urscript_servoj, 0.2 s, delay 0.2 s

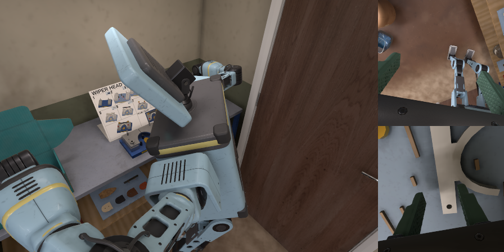R joints 108 136 -106 90 91 -73 5, 9 -741 912, 3 -1 -100, -79 -62 -2, 46. L joints -4 123 39 114 123 -88 41, 384 341 1185, 0 0 -100, 0 -100 0, 110. Torso joints 472. Base. Camera 31 620 1770, 1 -77 -64, -100 -4 3
servoj([1.8843, 2.3691, -1.8487, 1.5621, 1.5829, -1.2680, 0.0937]) # right
rq_move(148) # right
servoj([-0.0776, 2.1469, 0.6739, 1.9876, 2.1399, -1.5406, 0.7087]) # left
rq_move(0) # left
set_torso([0.472])
set_base([0.000, 0.000, 0.0000])

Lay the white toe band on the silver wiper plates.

servoj([1.8947, 2.2420, -1.8586, 1.3588, 1.6157, -1.2968, 0.1092]) # right
servoj([-0.0758, 2.1442, 0.6732, 1.9890, 2.1391, -1.5416, 0.7085]) # left
